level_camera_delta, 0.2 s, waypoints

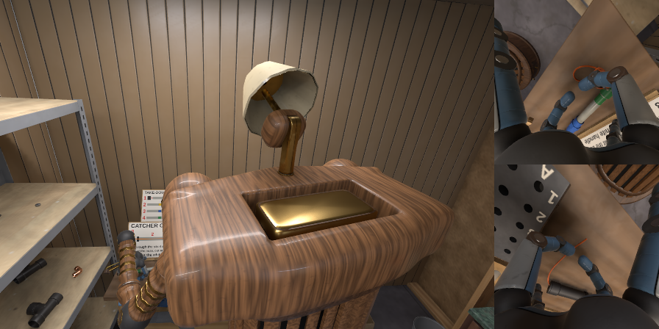R 149 1096 1017, 0 100 0, -100 0 -1, 16, tips 0 -18 163, 144 0 159, 0 17 162, -141 0 161. L -550 1093 905, 0 100 0, -100 0 0, 17, tips 0 19 163, 144 0 160, 0 -18 162, -142 0 161. Base. Camera 1127, 2 39 92, 100 -5 0

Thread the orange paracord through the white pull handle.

R499487517500500500501t500500500i502500499m500501500r496500496 L500524498499499500499t500500500i502500498m500500501r495500496 B500500500
